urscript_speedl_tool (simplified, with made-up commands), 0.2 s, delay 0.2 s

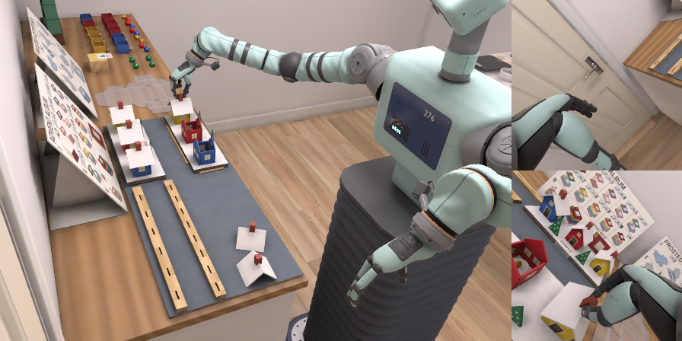R -196 731 1356, -2 100 0, -91 -2 -42, 5, tips 13 27 105, 13 51 106, 6 38 52. L 239 564 460, 0 100 0, 91 0 42, 81, tips 13 10 103, 18 -89 104, 3 -90 105. Base. Camera 849, 5 60 80, 100 -8 0

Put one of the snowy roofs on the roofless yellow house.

right: speedl(in_tool([-0.003, 0.001, -0.035, 0.00, 0.00, 0.00]), a=5)
right: rq_move(213)
right: set_thumb([-0.001, -0.029, 0.001])
right: set_index([0.000, 0.029, 0.000])
right: set_middle([0.000, -0.010, 0.016])
left: speedl(in_tool([0.000, 0.000, 0.000, 0.00, 0.00, 0.00]), a=5)
left: rq_move(0)
left: set_thumb([0.000, 0.000, 0.000])
left: set_index([0.000, 0.000, 0.000])
left: set_middle([0.000, 0.000, 0.000])
set_base([0.000, 0.000, 0.00])
